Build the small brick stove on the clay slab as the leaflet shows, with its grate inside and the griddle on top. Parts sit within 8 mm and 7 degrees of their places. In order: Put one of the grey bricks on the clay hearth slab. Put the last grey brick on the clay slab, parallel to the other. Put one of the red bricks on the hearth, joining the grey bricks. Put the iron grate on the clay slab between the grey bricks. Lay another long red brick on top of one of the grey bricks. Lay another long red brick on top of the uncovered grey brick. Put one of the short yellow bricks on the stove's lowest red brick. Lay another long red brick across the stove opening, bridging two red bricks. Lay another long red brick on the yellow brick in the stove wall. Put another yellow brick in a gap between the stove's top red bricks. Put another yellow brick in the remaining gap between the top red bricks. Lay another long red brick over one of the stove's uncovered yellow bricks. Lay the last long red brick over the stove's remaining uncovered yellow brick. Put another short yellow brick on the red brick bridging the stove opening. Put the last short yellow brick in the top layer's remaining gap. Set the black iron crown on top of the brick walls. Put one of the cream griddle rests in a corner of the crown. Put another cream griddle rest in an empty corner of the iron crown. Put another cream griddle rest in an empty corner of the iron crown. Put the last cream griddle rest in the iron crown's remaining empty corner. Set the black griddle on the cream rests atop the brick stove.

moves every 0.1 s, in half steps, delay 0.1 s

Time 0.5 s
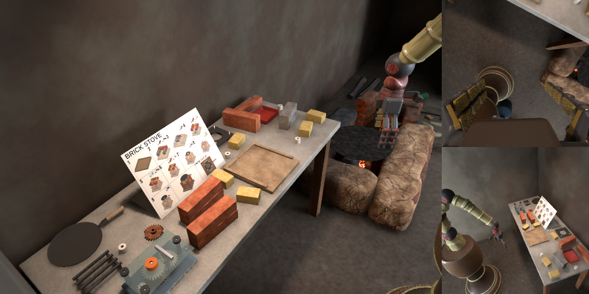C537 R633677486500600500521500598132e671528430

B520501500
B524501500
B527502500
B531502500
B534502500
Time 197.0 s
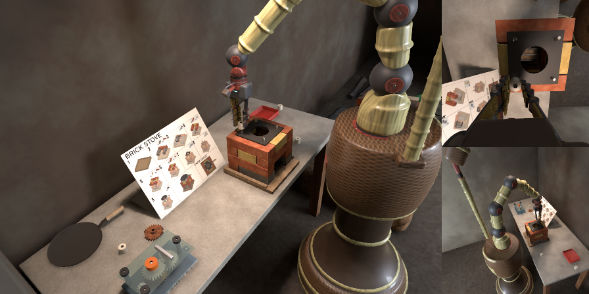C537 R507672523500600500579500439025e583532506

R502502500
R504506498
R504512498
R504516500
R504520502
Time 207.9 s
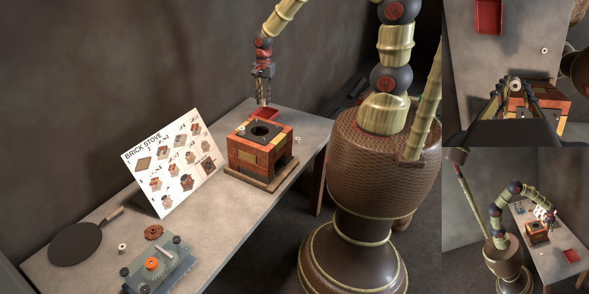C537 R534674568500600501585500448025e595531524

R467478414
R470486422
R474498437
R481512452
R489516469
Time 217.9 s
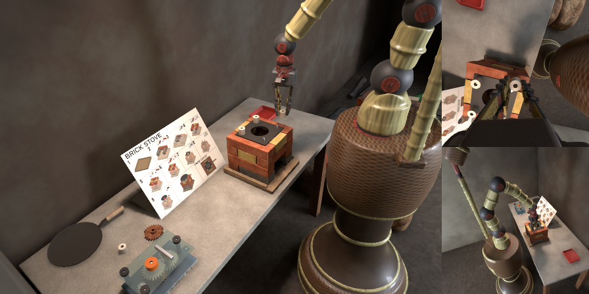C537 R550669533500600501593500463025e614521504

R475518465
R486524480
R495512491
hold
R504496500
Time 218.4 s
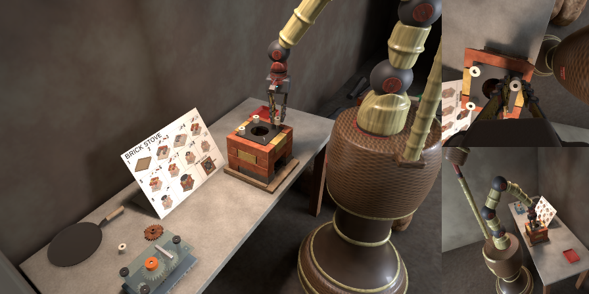C537 R545672526500600500593500463025e609523504

hold
hold
R500502502
R500506504
R502514504
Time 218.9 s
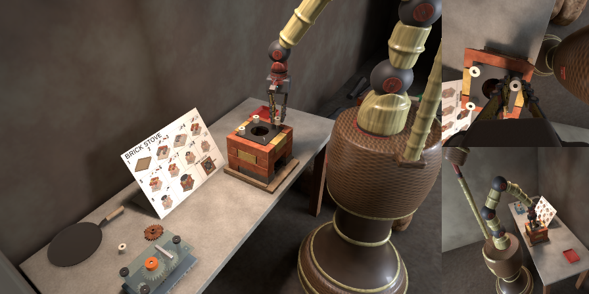C537 R545673527500600500593500463025e609523504

R502518502
R502520500
R502520500
R502518500
R502514500
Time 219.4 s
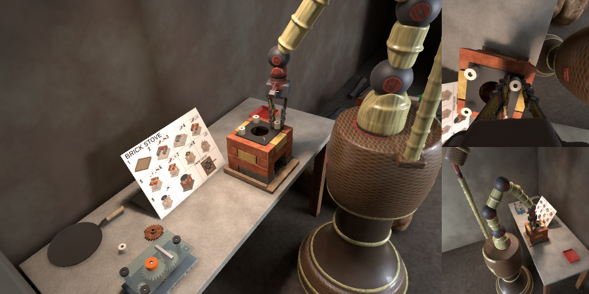C537 R545678527500600500593500463025e605525505

hold
hold
R502506500500500500529
hold
hold
hold
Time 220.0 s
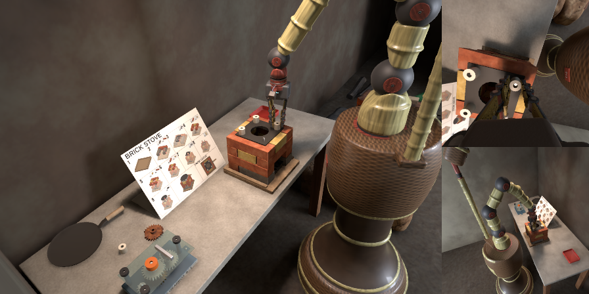C537 R545679527500600500593500463025e603526506

hold
hold
hold
hold
R504496500
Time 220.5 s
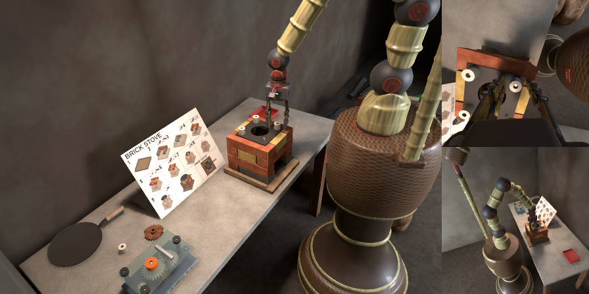C537 R545680527500600500593500463054e603526506

hold
R502494500
R500474502
R494452503
R477436512
R456436520
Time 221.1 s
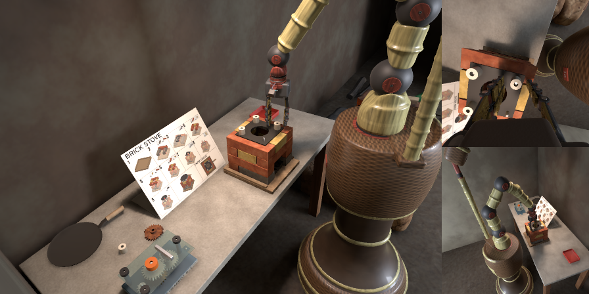C537 R544675527500600500593500463054e606524505

R431448529
R416466534
R408482537
R410492537
R416500536
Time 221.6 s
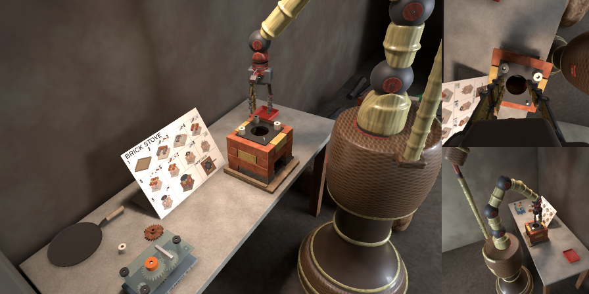C537 R524664535501600500593499463054e595526509

R424504532
R433504529
R441506524
R450508521
R460506516
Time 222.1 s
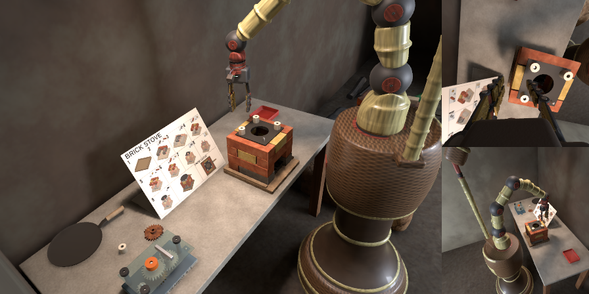C537 R506666542501600500593499463054e584532514

R477502510
R494498503
hold
hold
hold
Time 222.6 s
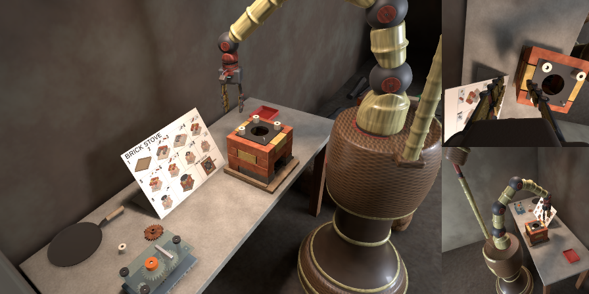C537 R500667545500600500593500463054e579535515

hold
B501501500
B503505500
B506512500
B509519500
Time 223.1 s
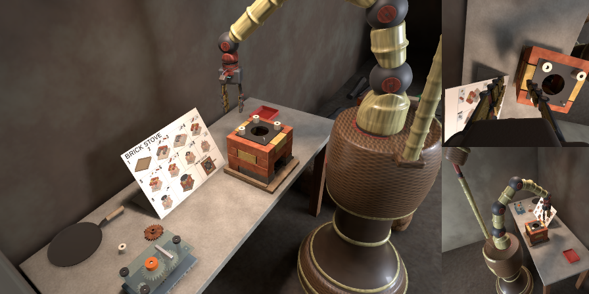C537 R500667544500600500593500463054e579535515

B512525500
B516530500
B519536500
B522541500
B524547500
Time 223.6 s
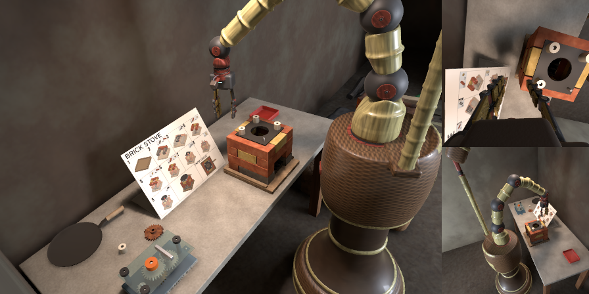C537 R490667532500600500593500463054e569535503

B526551501
B528555501
B530558501
B532561500
B533564500
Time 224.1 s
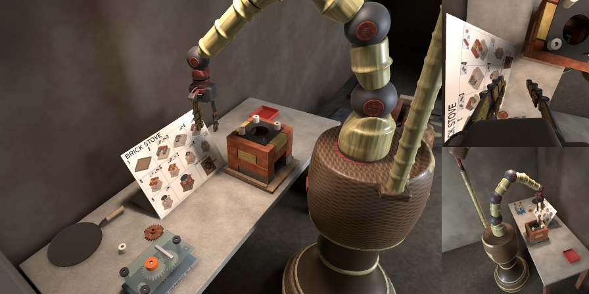C537 R468667505500600500593500464054e545535473

B534566500
B534567500
B534567501
B534567501
B534566500
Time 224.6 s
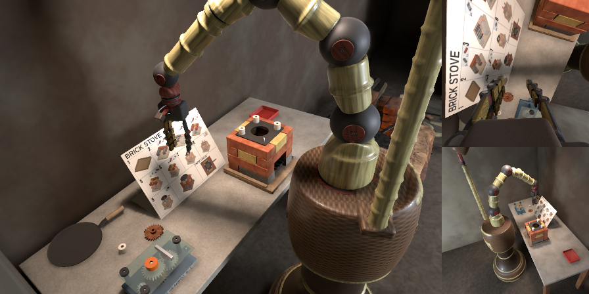C537 R444667474500600500593500464054e521535442

B534564500
B533562500
B531560501
B529557501
B527554500
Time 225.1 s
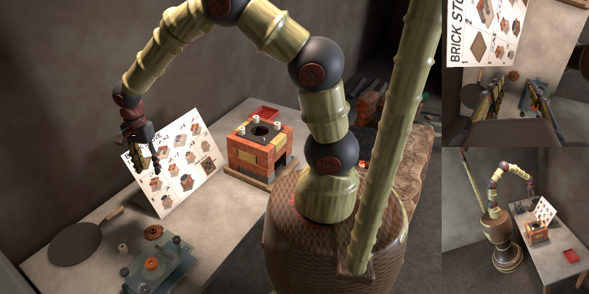C537 R422667448500600500593500464054e502535419

B525549500
B523545500
B521539500
B518534500
B514528500
